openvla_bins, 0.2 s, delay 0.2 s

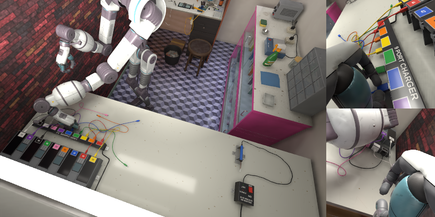R -673 -283 1171, -5 50 87, -46 76 -46, 2, tips 24 42 133, 27 75 135, 9 54 93. L -633 145 1140, -2 60 80, -99 -13 7, 1, tips 24 -43 133, 27 -74 136, 9 -56 78. Base. Camera 1102, 5 -50 -86

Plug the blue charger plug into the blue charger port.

128 128 128 128 128 128 4 128 128 128 128 128 128 128 128 128 128 129 127 128 128 128 0 128 128 128 128 128 128 128 128 128 128 128 128
